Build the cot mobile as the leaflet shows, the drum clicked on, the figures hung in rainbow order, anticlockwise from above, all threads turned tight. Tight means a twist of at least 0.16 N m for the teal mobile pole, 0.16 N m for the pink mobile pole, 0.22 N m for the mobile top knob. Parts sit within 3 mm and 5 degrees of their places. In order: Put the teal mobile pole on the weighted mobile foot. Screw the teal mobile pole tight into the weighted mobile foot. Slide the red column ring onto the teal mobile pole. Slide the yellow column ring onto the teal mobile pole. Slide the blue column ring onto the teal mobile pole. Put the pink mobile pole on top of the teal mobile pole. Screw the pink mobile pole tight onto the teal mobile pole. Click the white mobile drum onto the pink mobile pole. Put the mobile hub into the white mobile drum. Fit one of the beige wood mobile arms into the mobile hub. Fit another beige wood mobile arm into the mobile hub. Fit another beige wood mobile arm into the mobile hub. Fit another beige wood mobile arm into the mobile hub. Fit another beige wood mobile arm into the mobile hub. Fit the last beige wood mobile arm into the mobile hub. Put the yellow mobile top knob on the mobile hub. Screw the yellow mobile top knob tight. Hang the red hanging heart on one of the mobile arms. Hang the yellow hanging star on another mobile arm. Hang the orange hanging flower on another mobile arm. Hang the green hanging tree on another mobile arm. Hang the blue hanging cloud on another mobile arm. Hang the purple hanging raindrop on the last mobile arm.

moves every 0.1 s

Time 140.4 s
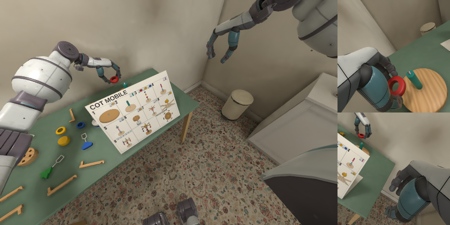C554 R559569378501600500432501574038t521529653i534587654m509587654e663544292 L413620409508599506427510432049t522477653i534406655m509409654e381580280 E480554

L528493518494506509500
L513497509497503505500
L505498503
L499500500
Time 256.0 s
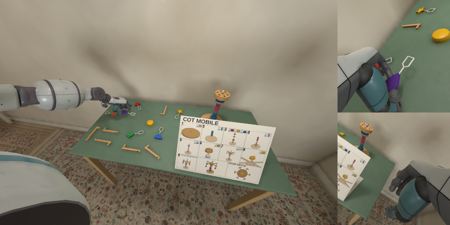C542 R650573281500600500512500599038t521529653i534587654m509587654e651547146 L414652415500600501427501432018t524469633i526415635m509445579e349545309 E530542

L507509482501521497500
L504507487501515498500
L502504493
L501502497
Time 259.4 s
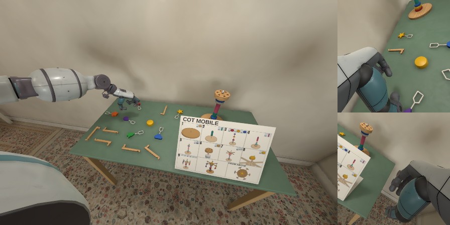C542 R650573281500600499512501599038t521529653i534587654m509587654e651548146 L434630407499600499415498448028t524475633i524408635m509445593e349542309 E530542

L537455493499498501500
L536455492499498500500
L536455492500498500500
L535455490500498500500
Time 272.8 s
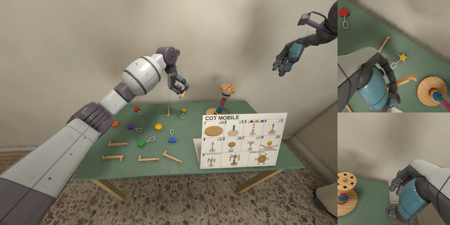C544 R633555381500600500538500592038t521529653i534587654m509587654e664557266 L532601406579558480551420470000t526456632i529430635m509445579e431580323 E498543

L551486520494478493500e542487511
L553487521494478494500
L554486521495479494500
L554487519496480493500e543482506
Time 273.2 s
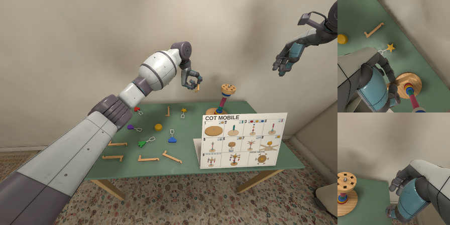C544 R633555381500600500538500592038t521529653i534587654m509587654e664557265 L554595416587550500550413492000t526456632i529430635m509445579e449574326 E498543

L554488519497480493500e536472506
L553487519497481493500e535463507
L554487519497481493500e539459505
L554489519497482493500e544459501
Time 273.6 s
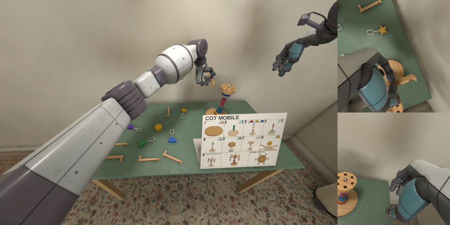C544 R633555381500600500538500592038t521529653i534587654m509587654e664557266 L576590424588542521541409509000t526456632i529430635m509445579e465561329 E498543

L554489518498483494500e550459496
L549490517498485494500e555462491
L537492513499488495500e547471490
L523494509500492497500e535481491
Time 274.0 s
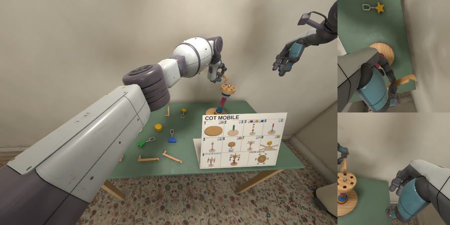C544 R633555381500600500538500592038t521529653i534587654m509587654e664557266 L594586431586536536531407519000t526456632i529430635m509445579e486546326 E498543

L510497505e518491494
Le506498497
L499500501500499500500
hold
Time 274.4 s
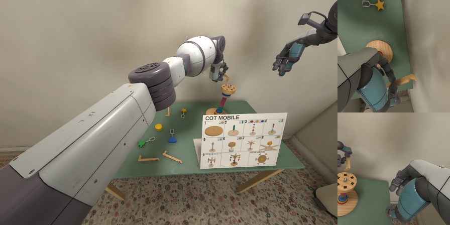C544 R633555381500600500538500592038t521529653i534587654m509587654e664557265 L596585432585536538530407520000t526456632i529430635m509445579e492544324 E498543

Lt503487494
hold
hold
hold
L500502500500501499500
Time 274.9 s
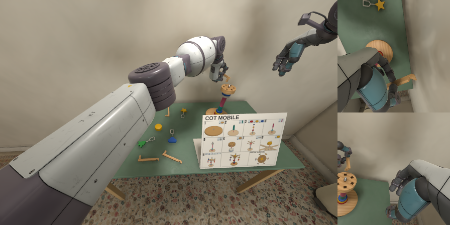C544 R633555381500600500538500592038t521529653i534587654m509587654e664557265 L596585432585536538530407520000t526456633i529430635m509445579e491544324 E498543

L501503499500502499500e498500500
L501505498500502499500e497498502
L501505498500502499500
L501505497499502498500
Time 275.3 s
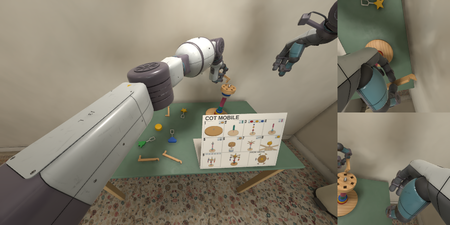C544 R633555381500600500538500592038t521529653i534587654m509587654e664557266 L596587431587534536529406519000t526456633i529430635m509445579e490544325 E498543

L501506497499502498500
L500506498499503498500
L500506498
L500505499
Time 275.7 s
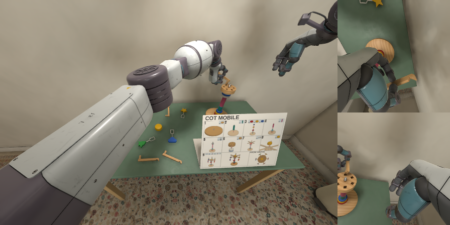C544 R633555381500600500538500592038t521529653i534587654m509587654e664557265 L596589430589533533527406519000t526456633i529430635m509445579e489546325 E498543

L501504499
L501503500
L502502500500501500500
L503501501500502499500
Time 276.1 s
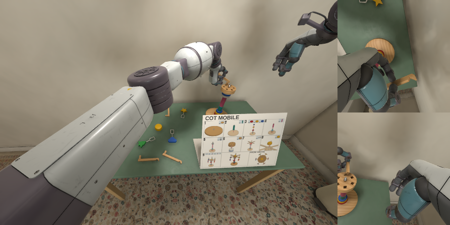C544 R633555381500600500538500592038t521529653i534587654m509587654e664557265 L597590430589533533527406519000t526456633i529430635m509445579e490546325 E498543

L503502501500502498500
L501503501501502494500e487506503
L498503500503501490500
L495504500504500487500e455516513
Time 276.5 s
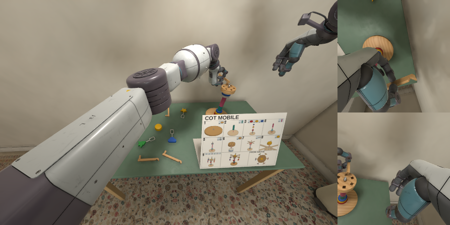C544 R633555381499600500538500592038t521529653i534587654m509587654e664557266 L597591430592525531521404517000t526456633i529430635m509445579e486549326 E498543

L495505499503500486500e459517509
L496506499503500488500e470517506
L498507499502501491500e480517501
L499507499501501494500e490512501
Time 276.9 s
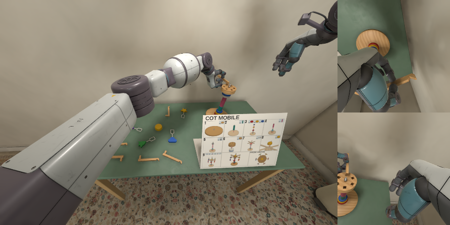C544 R633555381500600500538500592038t521529653i534587654m509587654e664557265 L597592430594510532506401513000t526456633i529430635m509445579e474555328 E498543

L499507500
L500505500
L500504499
L500503499
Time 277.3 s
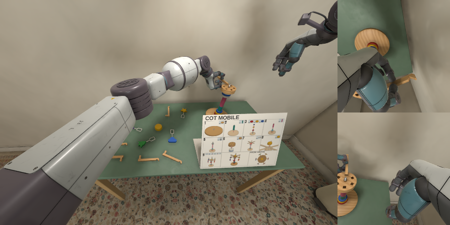C544 R633555381500600500538500592038t521529653i534587654m509587654e664557265 L596595429595507531503401513000t526456633i529430635m509445579e473557328 E498543

hold
hold
hold
Rt500499501i499502501m500499500
Rt500490502i498513503m499490495
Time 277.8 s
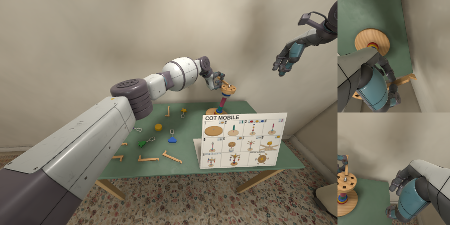C544 R633555381500600500538500592040t521528654i533589655m509586654e664557265 L596595429595507531503401513000t526456633i529430635m509445579e473558328 E498543

Rt500475502i495527502m498477475
Rt501469500i492534498m499469452
Rt500468496i493526496m501480450
Rt500480496i493516496m501494471
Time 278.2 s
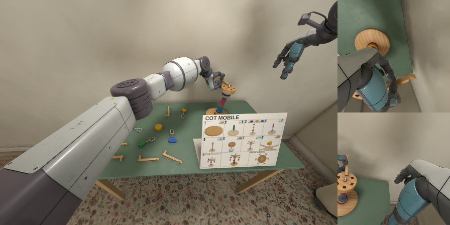C544 R633555381500600500538500592077t521493653i525625654m508555602e664557265 L596595429595507531503401513000t526456633i529430635m509445579e473558328 E498543

Rm501498489
Rm500499494
hold
hold
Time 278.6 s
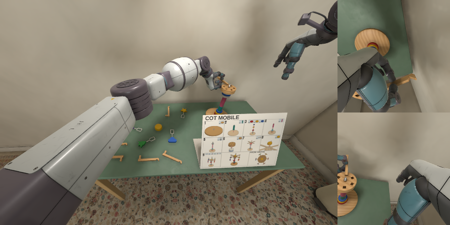C544 R633555381500600500538500592085t521486652i522630653m508554593e664557265 L596595429595507531503401513000t526456633i529430635m509445579e473558328 E498543

hold
hold
hold
hold
Lt503487494
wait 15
R493502497500499500500t501507502i500499501 L500499500t503489495i500511494
R484504494500498500500t501510502i500496502 Lt502495498i500505498
R470507489501496501500t500513501i499493501e502501495 Lt500501500i501500500
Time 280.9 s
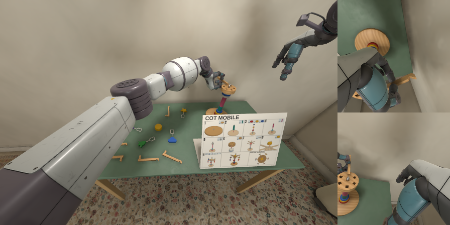C544 R630556380500600500537500593079t522492653i522628653m508554593e664557265 L596595429595507531503401513000t527457633i528430635m509445579e473558328 E498543

R458509486501495502500t500512500i500491501e502502495 Li501499500
R451512483500494502500t500511500i500490501
R448514483500494502500t500510500i500491499 Lt500501500i500499500
R447516485500494503500t500509499i500491500 L496500499t500502500i500498500
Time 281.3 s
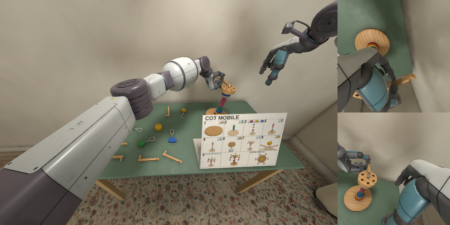C544 R612560374498600501530500595057t522507653i522615655m508554593e664559265 L596595429595507531503401513001t527458633i529428636m509445579e473558328 E498543

R448517486500494503500t501510493i500490500 L490500497t499506500i499493499m500501503
R448517486500494503500t502511485i500490496 L479499494500500501500i498494499m500500507
R447518486500495503500t502510483i501490491e492512512 L470498491500502501500t498502500i497496500m500502509
R447519486499495503500t501506487i501491486 L461495488499506503500m500501509
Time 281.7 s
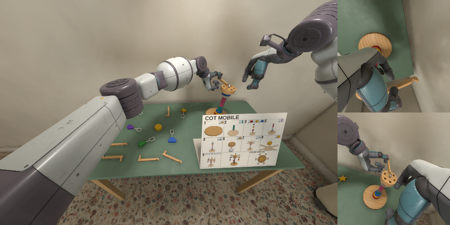C544 R591567368494600502522500597036t524521640i522600651m508554593e661564268 L589594427595508531504401513009t526463633i528422635m509446585e461558330 E498543

R448520487499495503500t500506493i502492484 L456494486499512506500m500500507
R450522487500495503500t500508497i502492489 L451491485499517509500e465487502
R450523487500496503500t500510499i502491495 L449491483498520511500e470482501
R451524486500496503500i501490499 L447490482499521512500e475482502
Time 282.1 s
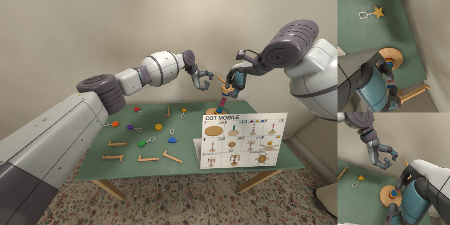C544 R570576363490600501516500599021t524530633i525589635m508554593e656571275 L570592420598519512517402512008t524462633i526421636m509446592e446554331 E498543

R451526486500496503500t500504500i501489500 L447490481499522512500e479482501
R452527486500496503500t500503500i500495500 L447490482500523512500e481481500
R452528486500497502500t500503500i500499500 L448490482501523513500e482479499
R453530485500497502500t501499499i501497499m500500499 L448491482502522513500m500500501e482482499
